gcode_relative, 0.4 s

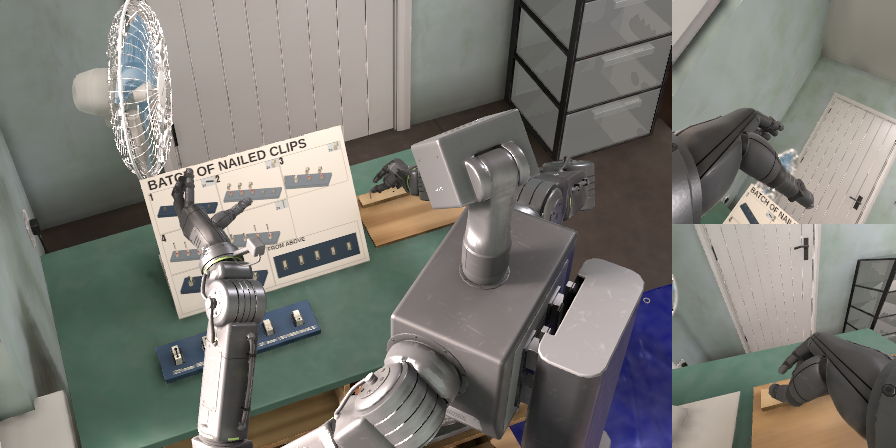R 511 -505 65, 68 26 -69, 36 -93 0, 9, tips 13 24 104, 13 55 105, 6 37 62, -8 34 55, -18 33 50. L 483 35 525, 28 -96 -5, -89 -24 -38, 81, tips 13 10 103, 18 -89 104, 3 -89 105, -11 -90 102, -24 -88 86. Base. Camera -256 835 1550, 38 -58 -72, -86 -51 -4

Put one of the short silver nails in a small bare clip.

T1 G91 G1 X4.4 Y1.9 Z-20.7 A0.3 B0.0 C-0.3 S8.8
T2 G91 G1 X-0.3 Y0.2 Z0.1
